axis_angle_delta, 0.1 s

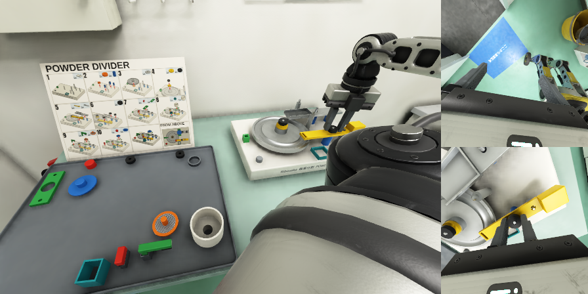R 139 -612 117, 0 0 -100, -84 -54 0, 27. L 215 440 197, 0 0 -100, 0 -100 0, 110. Base. Head -47 42. Camera 97 -61 422, 51 -55 -67, -73 -68 0

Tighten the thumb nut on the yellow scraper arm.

right position: 0.0 0.0 0.0; rotation: 0.00 0.00 -1.00 7.3; gripper: 1.6
left position: 0.0 0.0 0.0
base: 0.0 0.0 0.0
